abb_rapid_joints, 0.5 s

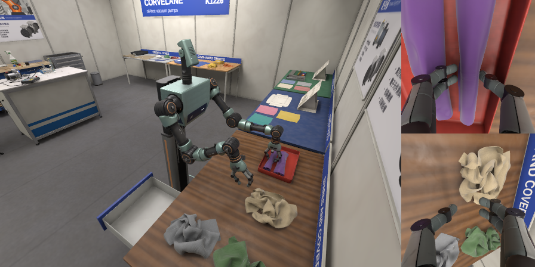R joints 21 -4 109 -4 -106 -2, 573 -217 958, 40 1 -91, 91 1 40, 40, tips 0 -29 146, 12 28 147, -12 28 146. L joints 40 -1 57 -1 -93 1, 631 233 825, 6 0 -100, -100 -1 -6, 37, tips 0 27 146, 12 -27 146, -12 -27 146. Torso joints 733. Base. Camera 754 -898 1716, -47 70 -55, 84 55 -2
T_ROB_R: MoveAbsJ [21.1,-4.5,108.5,-4.3,-105.6,-1.8], vmax, fine, tool0;
T_ROB_R: g_MoveTo 39.8;
T_ROB_R: Set_thumb [0.0,-29.0,145.5];
T_ROB_R: Set_index [11.5,27.8,146.7];
T_ROB_R: Set_middle [-11.5,28.0,146.3];
T_ROB_L: MoveAbsJ [39.7,-0.6,56.7,-0.7,-93.0,0.7], vmax, fine, tool0;
T_ROB_L: g_MoveTo 37.1;
T_ROB_L: Set_thumb [0.0,27.0,145.6];
T_ROB_L: Set_index [11.5,-27.3,146.3];
T_ROB_L: Set_middle [-11.5,-27.0,146.2];
Set_torso [733.5];
Set_base [0.0,0.0,0.0];

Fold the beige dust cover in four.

T_ROB_R: g_MoveTo 39.7;
T_ROB_R: Set_thumb [0.0,-28.7,145.5];
T_ROB_R: Set_index [11.5,28.0,146.7];
T_ROB_R: Set_middle [-11.5,28.1,146.2];
T_ROB_L: MoveAbsJ [39.7,-0.6,58.5,-0.7,-94.9,0.7], vmax, fine, tool0;
T_ROB_L: g_MoveTo 36.6;
T_ROB_L: Set_thumb [0.0,27.4,145.6];
T_ROB_L: Set_index [11.5,-26.0,146.3];
T_ROB_L: Set_middle [-11.5,-26.7,146.2];
Set_base [-0.1,-0.3,0.0];
